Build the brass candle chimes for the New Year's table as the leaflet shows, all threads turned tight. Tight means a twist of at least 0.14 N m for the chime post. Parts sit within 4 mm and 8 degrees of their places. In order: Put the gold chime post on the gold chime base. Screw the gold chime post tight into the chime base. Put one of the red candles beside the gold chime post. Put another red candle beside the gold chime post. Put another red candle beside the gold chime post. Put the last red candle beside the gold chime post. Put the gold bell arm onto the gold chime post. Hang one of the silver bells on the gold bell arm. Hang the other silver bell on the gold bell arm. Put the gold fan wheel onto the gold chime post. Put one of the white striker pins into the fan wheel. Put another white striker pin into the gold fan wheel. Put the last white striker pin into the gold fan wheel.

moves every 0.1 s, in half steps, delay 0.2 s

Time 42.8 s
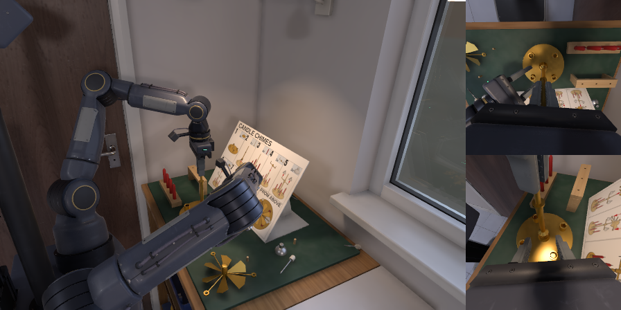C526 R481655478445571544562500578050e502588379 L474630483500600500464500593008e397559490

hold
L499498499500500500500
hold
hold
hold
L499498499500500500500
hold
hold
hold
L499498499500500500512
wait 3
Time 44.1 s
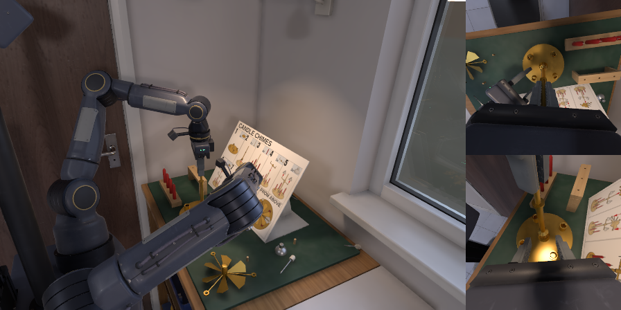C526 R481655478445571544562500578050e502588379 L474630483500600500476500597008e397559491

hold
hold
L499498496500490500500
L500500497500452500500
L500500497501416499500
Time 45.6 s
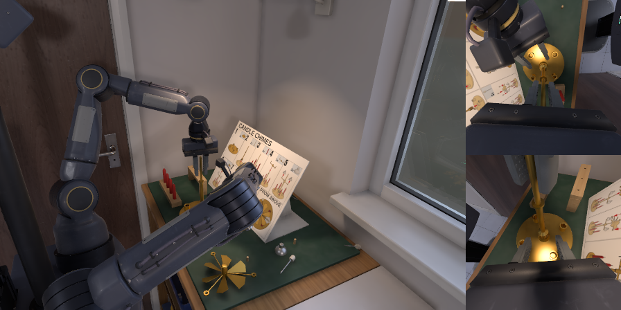C526 R481655478445571544562500578050e502588379 L475630483500600500409500459020e398553482

L499500499500396500500
L499498499500396500500
L499498496500398500500
L499498499500398500500
L499498499500394500500
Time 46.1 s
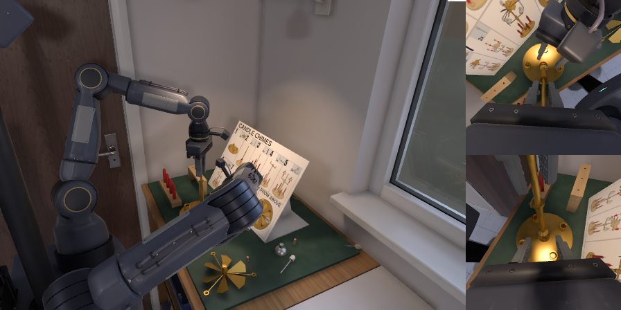C526 R481655478445571544562500578050e502588379 L474630483500600500479500402020e399551479

L499498499500398500500
L500498497500398500500
L499500496500406500500
L497500497500442500500
hold
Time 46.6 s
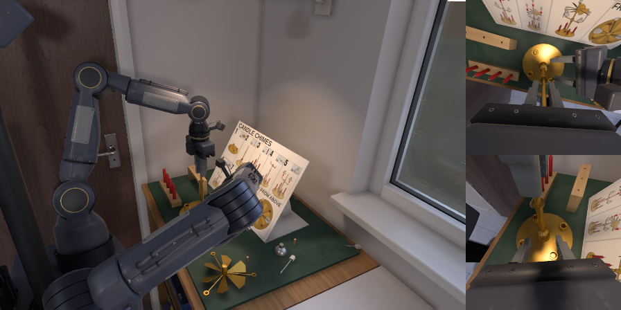C526 R481655478445571544562500578050e502588379 L475630483500600500567500425020e399549476

L499498499
L500498497500500500480
hold
L499498499
hold
hold
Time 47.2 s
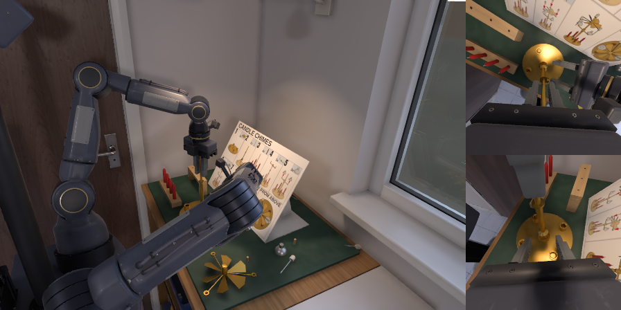C526 R481655478445571544562500578050e502588379 L475630483500600500578500438020e400549475

hold
L499498499500510500500
L499498499500544500500
L497498497500580500500
L497498497500596500500e497510517
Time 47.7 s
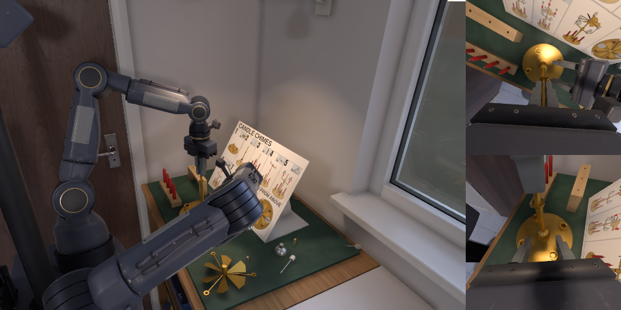C526 R481655478445571544562500578050e502588379 L475630483500600500574500433008e400549475

L499498499500600500500
L497500500500598500500
L499500499500598500500
L499500499500598500500
L497500500500600500500
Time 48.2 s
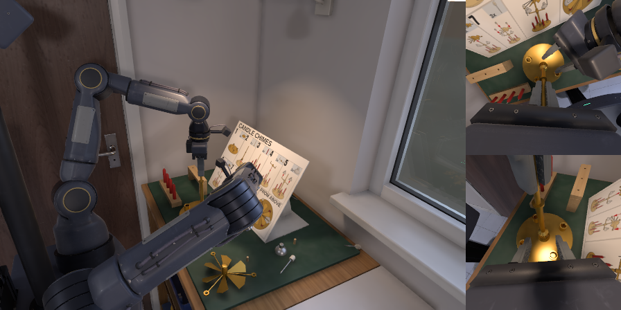C526 R481655478445571544562500578050e502588379 L475630483500600500496500400008e399551478

L497500500500600500500
L497500500500600500500
L497500500500600500500
L497500500500592500500
L497500500500554500500
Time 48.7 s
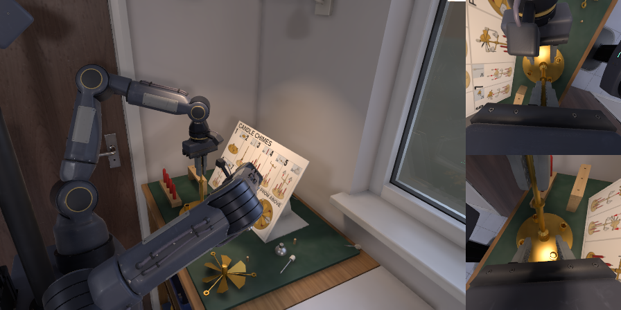C526 R481655478445571544562500578050e502588379 L475630483500600500425500434008e398552481

L497500500500518500500
hold
hold
L499498499500500500500
hold
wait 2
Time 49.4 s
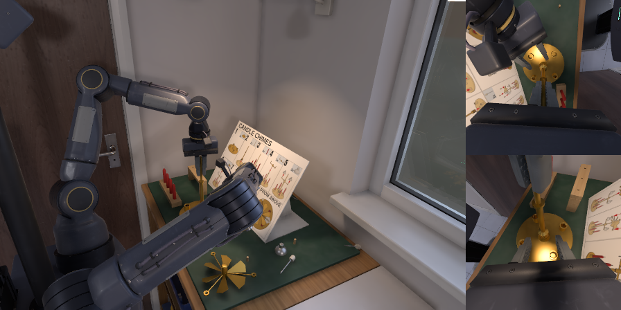C526 R481655478445571544562500578050e502588379 L475630483500600500404500473008e398553482

L499498499500500500500
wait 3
R492506503 L499498499500500500526
R486516508 L499496499
R479522513 L499480499500498500500
R479524513 L497458500
R476524513 L497428497
R477524514 L499414496
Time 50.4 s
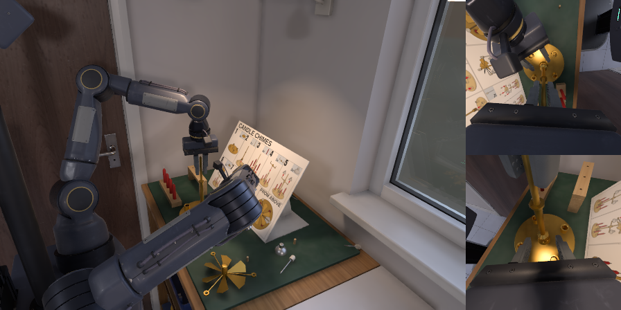C526 R479658480445571544562500578050e502590381 L475629483500600500404500472016e398553482

R482522513 L499424496
R486518508500500500460 L499450499500492500540
R490510504500500500460 L499474499500454500540
R494502500500500500460 L499490499500412500540
L499498496500392500540
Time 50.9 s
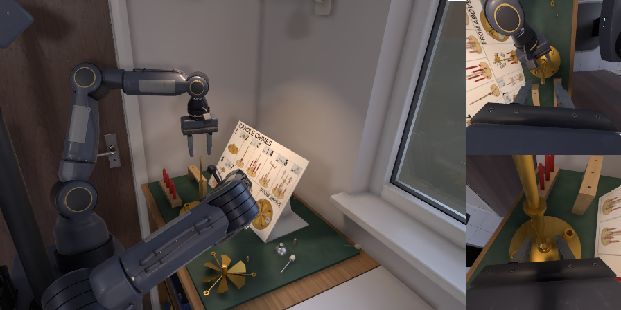C526 R473665484445571544562500578050e501593386 L475611483500600500406500467055e396551479

R500498497500500500463 L500498497500390500534
R499498496500500500500 L500498497500390500500
L499498496500388500500
L497500497500388500500
L497500497500388500500
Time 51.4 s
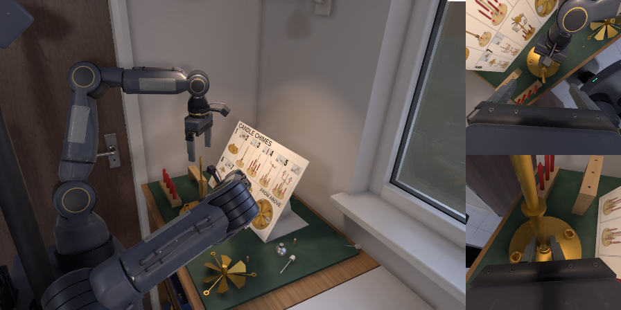C526 R473665485445571544562500578026e501593386 L475610483500600500475500403110e396549476

L500498497500388500500
L500498497500396500500
L500498497500434500500
L497498497
L497498497500496500500
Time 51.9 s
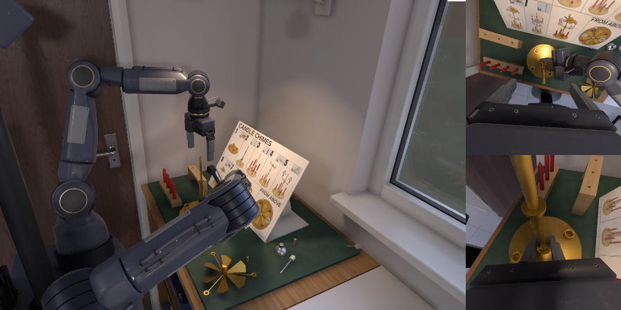C526 R473665485445571544563500578026e501593386 L475611483500600500566500425110e397548473

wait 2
L500498497
hold
R497498497500502500500
R499498496500508500500
R500498497500516500500
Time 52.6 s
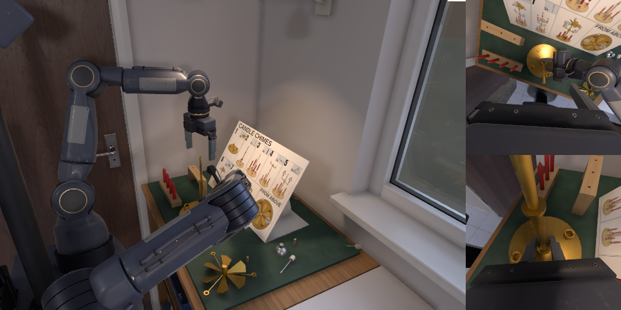C526 R473665485445571544563500578026e501593386 L475610483500600500569500428110e397548473

R500498497500522500500
R500498497500524500500
R500498497500526500500
R500498497500528500500
R500498497500528500500
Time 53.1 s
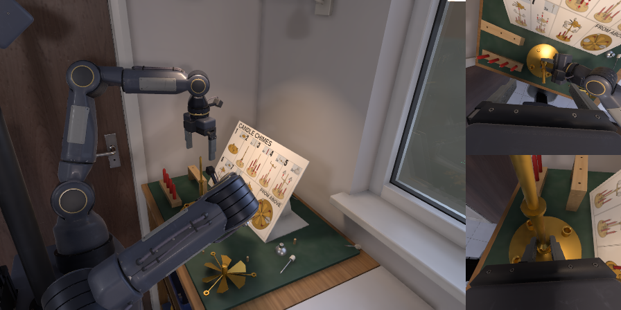C526 R474665485453571553575500566026e500589384 L475610483500600500569500428110e397548473

R500498497500526500500
R500498497500524500500
R500498497500522500500
R499498496500518500500
R499498496500514500500
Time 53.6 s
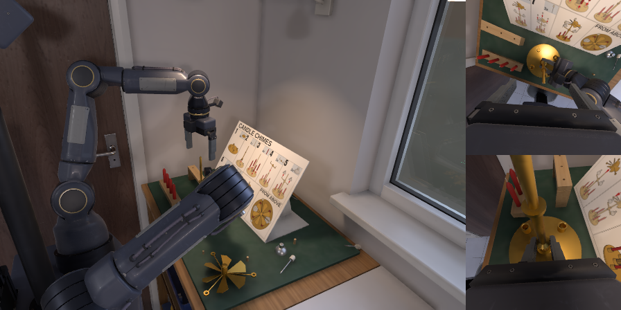C526 R474665485467571562588500547026e497582382 L475610483500600500569500428110e397548473

R499498496500512500500
R499498496500512500500
R499498496500512500500
R499498496499510499500
hold
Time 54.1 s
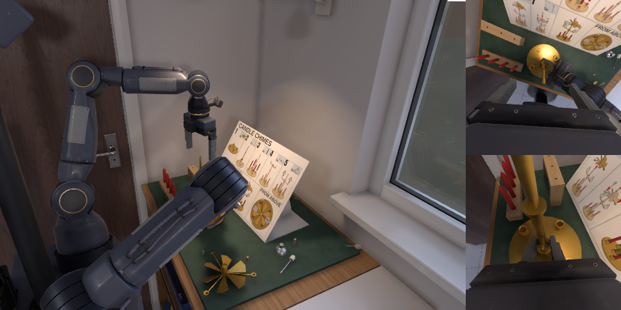C526 R474665485474571566593500536026e494579383 L475610483500600500569500428110e397548473

hold
R499498496500508500500
R499498496500512500500
R499500496500514500500
R499500496500514500500
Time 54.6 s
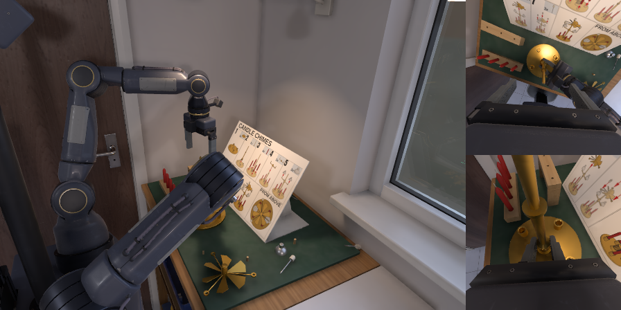C526 R474665485478571567595500532026e492576383 L475610483500600500569500428110e397548473

hold
hold
R499500496499508501500
R499500496499514501500
R499500496500516500500
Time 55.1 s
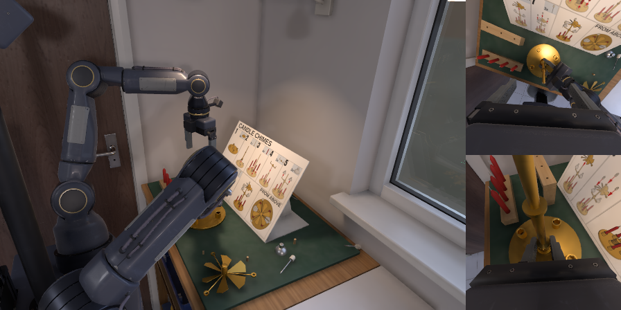C526 R474665485483571568597499524025e489574385 L475610483500600500569500428110e397548473

R497500497500514500500
hold
hold
R497500497500508500500
R499500496500512500500
